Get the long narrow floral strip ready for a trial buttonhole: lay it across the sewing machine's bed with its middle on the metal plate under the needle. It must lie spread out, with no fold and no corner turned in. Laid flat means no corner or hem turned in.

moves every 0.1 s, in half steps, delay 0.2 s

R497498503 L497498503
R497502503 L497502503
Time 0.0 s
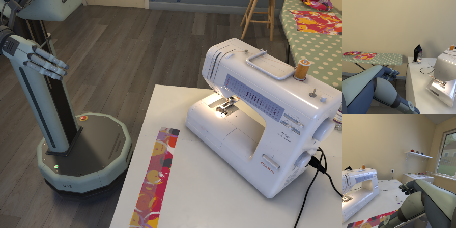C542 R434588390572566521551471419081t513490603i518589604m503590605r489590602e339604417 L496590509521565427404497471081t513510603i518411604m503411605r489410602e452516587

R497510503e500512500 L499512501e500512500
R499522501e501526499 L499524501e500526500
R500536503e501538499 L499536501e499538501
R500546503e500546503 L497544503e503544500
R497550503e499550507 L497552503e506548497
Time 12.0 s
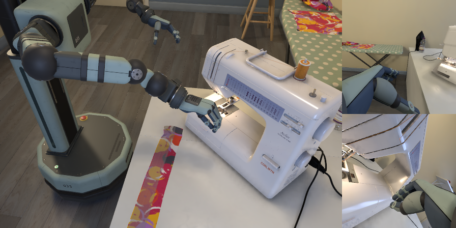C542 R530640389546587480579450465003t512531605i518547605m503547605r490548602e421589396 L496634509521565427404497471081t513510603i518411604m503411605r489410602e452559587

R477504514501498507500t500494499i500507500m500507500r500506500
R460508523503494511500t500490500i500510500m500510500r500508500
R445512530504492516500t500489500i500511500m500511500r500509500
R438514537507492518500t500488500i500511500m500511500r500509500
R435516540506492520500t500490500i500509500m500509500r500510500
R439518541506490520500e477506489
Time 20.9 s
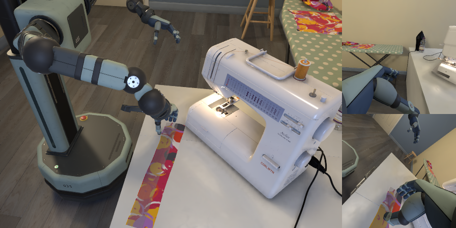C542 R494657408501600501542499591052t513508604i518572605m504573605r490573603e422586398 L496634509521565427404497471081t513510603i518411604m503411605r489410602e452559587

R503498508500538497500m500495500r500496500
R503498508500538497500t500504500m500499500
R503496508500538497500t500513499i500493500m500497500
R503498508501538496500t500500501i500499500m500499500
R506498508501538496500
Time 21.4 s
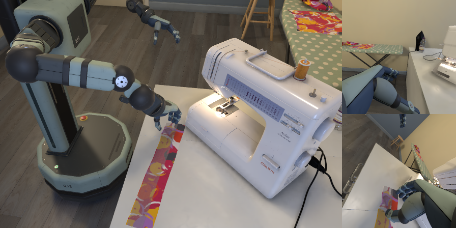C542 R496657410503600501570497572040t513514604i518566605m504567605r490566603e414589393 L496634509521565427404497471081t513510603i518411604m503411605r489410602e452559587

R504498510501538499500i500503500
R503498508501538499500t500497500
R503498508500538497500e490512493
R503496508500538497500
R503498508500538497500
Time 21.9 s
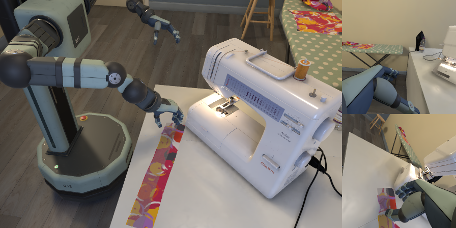C542 R497657412505600501590495543040t513513605i518565605m504566605r490566603e408591390 L496634509521565427404497471081t513510603i518411604m503411605r489410602e452559587

R506498508500538497500
R504498510500538497500
R504496510500538497500
R503498508500538497500
R503498508501538499500
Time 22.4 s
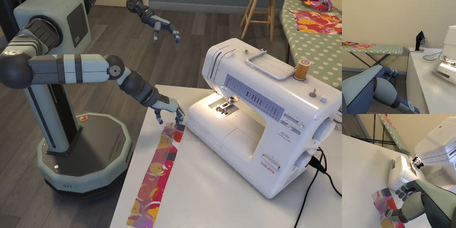C542 R499657414507600499599493510040t513513605i518566605m504566605r490566603e408591390 L496634509521565427404497471081t513510603i518411604m503411605r489410602e452559587

R503498508501538499500
R506498508500538497500
R503498508500530497500
R501498507500522497500
R500498503500512500500
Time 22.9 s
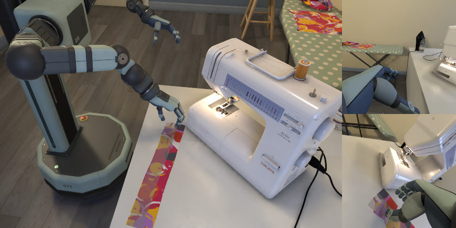C542 R500657415508600498597491476040t513513605i518566605m504566605r490566603e414587393 L496634509521565427404497471081t513510603i518411604m503411605r489410602e452559587

R500498503500504500500
hold
hold
R501510501500500503500
R506522500501500507500
R510532499504500510500
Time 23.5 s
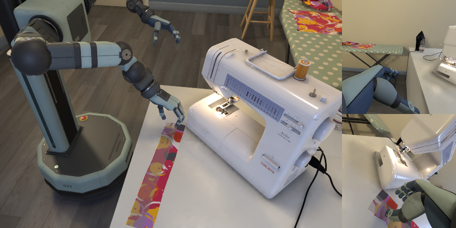C542 R500657416509600497595491469040t513513605i518566605m504566605r490566603e417585395 L496634509521565427404497471081t513510603i518411604m503411605r489410602e452559587

R511538500504500510500
R507536501501500507500
R501526501
R499516501500500500500
R499512501
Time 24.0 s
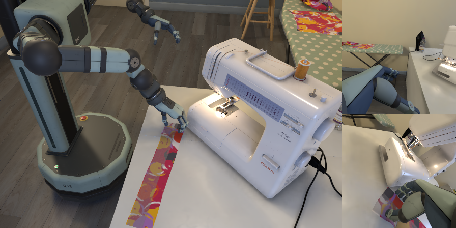C542 R503665415501600499595499469040t513513605i518566605m504566605r490566603e422587397 L496634509521565427404497471081t513510603i518411604m503411605r489410602e452559587

R499506501
hold
hold
Rt500502500i500498500m500499500r500498500
Rt500505500i500495500m500495500r500494500
hold
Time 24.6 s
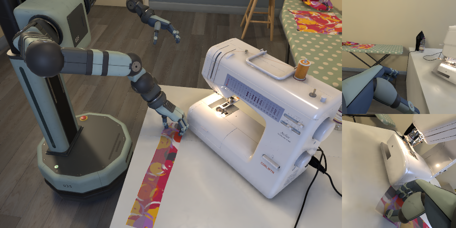C542 R503668415501600500595499469040t512513604i518566605m504566605r490566603e423588398 L496634509521565427404497471081t513510603i518411604m503411605r489410602e452559587

Rt500505500i500495500m500495500r500494499
Rt500505500i500495500m500495500r500494500
Ri500495500r500494500
Rt501505500i500495500m500495500r500495500
Rt501506500i500495500m500495500r500494500
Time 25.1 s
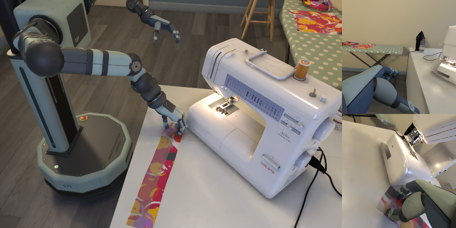C542 R503668416501600500595499469030t512515605i518558605m504559605r490557602e423588398 L496634509521565427404497471081t513510603i518411604m503411605r489410602e452559587

Rt501506500i500495500r500494500
Rt500507500i500495500m500495500r500495500
Rt500507500i500495500m500495500
Rt500507499i500496500m500495500
Rt500508499m500496500r500499500
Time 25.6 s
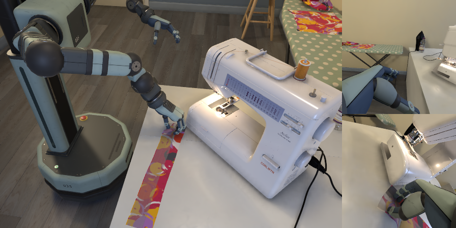C542 R503668416501600500595499469019t512520605i518551605m504552605r490549602e423588398 L496634509521565427404497471081t513510603i518411604m503411605r489410602e452559587

Rt501507500
hold
Rt501505500
Rt501506498i500496499m500498499r500496500
Rt501507498i500495499m500497500r500493500
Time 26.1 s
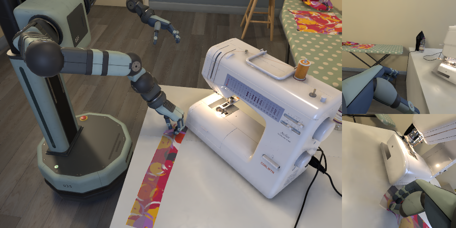C542 R503667416501600500595499469008t512527605i518548605m504547605r490548602e423588398 L496634509521565427404497471081t513510603i518411604m503411605r489410602e452559587

hold
Rm500498500
Ri500498499r500498500
Rt500501500i500499500r500498500
Rt500499500
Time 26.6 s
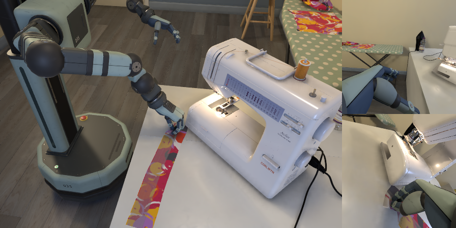C542 R503668415501600499595499469000t513533603i518544605m504544605r490541602e423588398 L496634509521565427404497471081t513510603i518411604m503411605r489410602e452559587

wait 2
Rt500499500
Rt500497501i500502501m500502501r500502500
Rt500491501i500510501m499510501r499510501
R493502501t500484501i500515501m500514501r499518501
R493502501t500483500i500518500m500516500r500520500
R493502501t499484501i500519500m500516500r501513499
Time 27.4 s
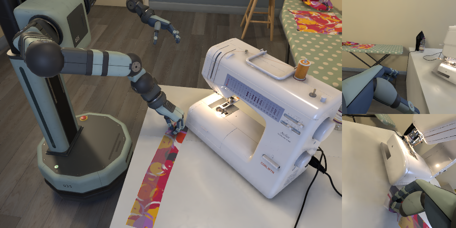C542 R503668415501600499595498469005t513529604i518546605m503548605r489545603e423588397 L496634509521565427404497471081t513510603i518411604m503411605r489410602e452559587

Rt499487500i500516499m500514499r501508499
R493502501t499489500i500512499m500508500r500506499
Ri500501500m500501500
R493502501t500494500i500496501m500497501
Rt501505500i500497501m500500501r500499500
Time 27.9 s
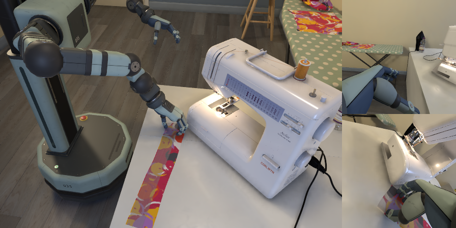C542 R502668416501600500595499469044t512512604i518570604m503568605r489563602e423588397 L496634509521565427404497471081t513510603i518411604m503411605r489410602e452559587

R493502501t501511500i500498500e499510496
R493502501m500501500
hold
R496502501t500505500i500499500m500498500r500499500
Rt500503500r500498500
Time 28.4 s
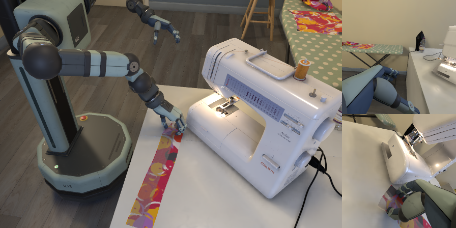C542 R501668416501600500595499469035t513519604i518566605m503568605r489563602e422589396 L496634509521565427404497471081t513510603i518411604m503411605r489410602e452559587

Rt500501500
Rm500498500r500498500
hold
Rt500499500m500499500
R497500500
R497496500t500496500r500502500
R499488501t500493501i500501500r500505500
R499478501500498503500r500505500
R500474503501498504500m500501500
R501478501501498504500t500498500
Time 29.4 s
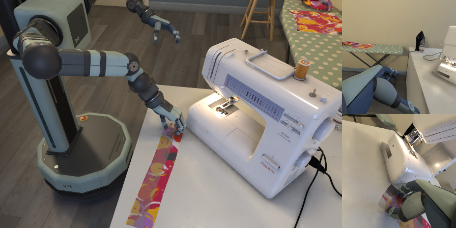C542 R501667416501600500595499469035t513518604i518565605m504565605r489563602e422589396 L496634509521565427404497471081t513510603i518411604m503411605r489410602e452559587

R501484501
hold
hold
hold
hold
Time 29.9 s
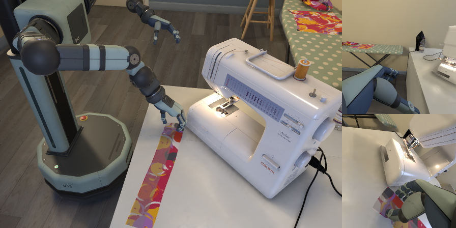C542 R501663416499600500595502470040t513513605i518566605m504566605r489566602e421586397 L496634509521565427404497471081t513510603i518411604m503411605r489410602e452559587

R500506500
R503512500
R506520500
R504522501
R500518500
R500510500500500500500
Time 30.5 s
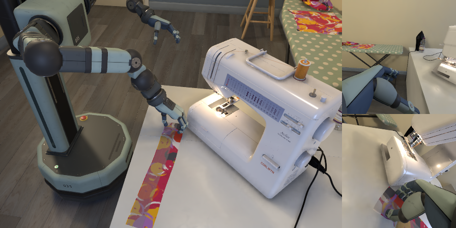C542 R502666416498600500595502470040t513513605i518566605m504566605r489566602e423587397 L496634509521565427404497471081t513510603i518411604m503411605r489410602e452559587

R499504501
hold
hold
Rt500502500i500499501m500499501r500499500
Rt500506500i500495501m500496501r500495500
Rm500496500
